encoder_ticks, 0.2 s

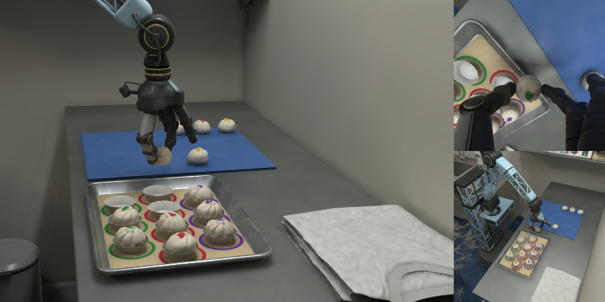R joints 1 13 -7 119 4 46 -60, 588 -55 95, 3 2 -100, 65 76 4, 45, tips 0 -36 176, 30 110 168, 0 32 178, -30 110 168. Torso joints 383. Base. Camera 367 -1397 523, 26 92 -30, 96 -27 3
2057,2196,1971,3406,2097,2576,1366,45,0,-36,176,30,110,168,0,32,178,-30,110,168,383,0,0,2048

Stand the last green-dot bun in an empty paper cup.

2100,2163,1952,3451,2094,2570,1306,30,0,-33,175,30,110,168,0,28,177,-30,110,168,383,0,0,2048
